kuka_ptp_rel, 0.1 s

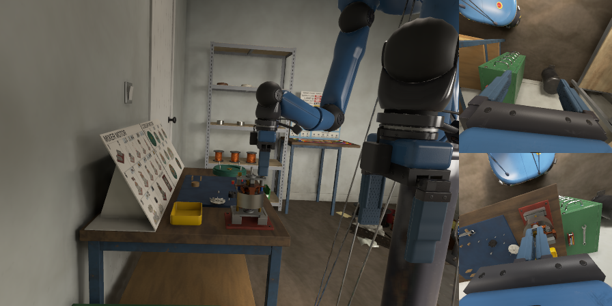R joints -34 10 98 0 -107 41, 419 16 162, 0 0 -100, 11 99 0, 9. L joints 48 9 106 0 -115 -48, 345 510 201, 0 0 -100, 0 100 0, 94. Torso joints 833. Base. Camera 589 849 350, -8 -98 -16, -100 7 6

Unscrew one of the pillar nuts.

R: PTP_REL {A1 0.00, A2 -0.03, A3 0.05, A4 0.00, A5 0.01, A6 -12.71}
R: GRIP(0.0)
